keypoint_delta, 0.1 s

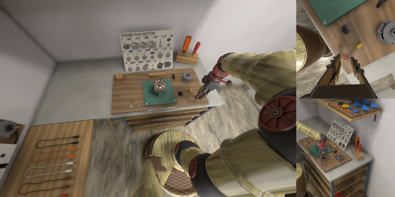R 356 589 350, -2 100 -1, 34 1 94, 34. Camera 677, 0 88 47, 100 0 0

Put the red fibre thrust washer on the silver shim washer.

R502521499502500500502499500
